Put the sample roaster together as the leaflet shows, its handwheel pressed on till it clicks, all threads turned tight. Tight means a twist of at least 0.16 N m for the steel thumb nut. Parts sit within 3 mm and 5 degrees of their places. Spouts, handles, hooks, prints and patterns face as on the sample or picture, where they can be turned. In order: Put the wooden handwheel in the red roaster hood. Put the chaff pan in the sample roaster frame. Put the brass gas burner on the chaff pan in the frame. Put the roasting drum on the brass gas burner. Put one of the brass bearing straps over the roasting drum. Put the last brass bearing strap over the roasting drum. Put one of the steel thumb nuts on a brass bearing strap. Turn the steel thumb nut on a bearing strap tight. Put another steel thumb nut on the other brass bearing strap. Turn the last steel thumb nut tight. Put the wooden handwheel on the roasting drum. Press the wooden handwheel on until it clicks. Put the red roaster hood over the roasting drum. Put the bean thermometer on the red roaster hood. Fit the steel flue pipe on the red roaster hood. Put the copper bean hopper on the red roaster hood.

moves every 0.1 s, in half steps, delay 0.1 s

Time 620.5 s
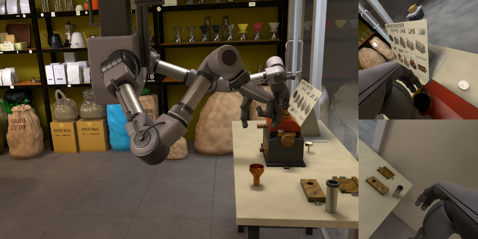C516 R553581502500600500600500497067t515506624i524587625m505588626r489540566l473538559e472589486 L616610664497599484452485414055t515488624i524418625m505418625r489460566l473462559e525575649

L485444517502512500500
L464454544503530497500
L443466569505546497500
L433474580507552496500
L434472582507552496500
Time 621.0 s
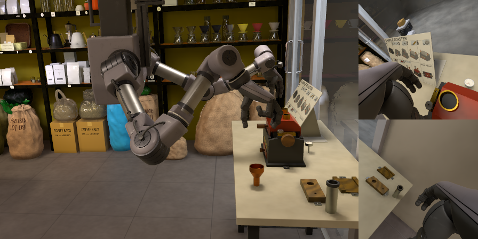C516 R553581502500600500600500497067t515506624i524587625m505588626r489540566l473538559e472589486 L607597675496599489431489428055t515488624i524418625m505418625r489460566l473462559e521584653

L433470580505552497500
L432468576505552497500
L429468568505548497500
L423466561503544497500
L417464550503538497500
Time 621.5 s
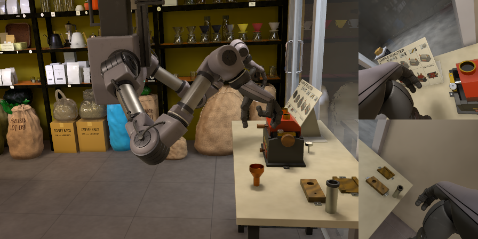C516 R553581502500600500600500497067t515506624i524587625m505588626r489540566l473538559e472589486 L587589695497600496405496468055t515488624i524418625m505418625r489460566l473462559e512597676

L411460544501536496500
L409460536501534496500
L414462531502528498500
L431470523500522498500
L454480514498516500500
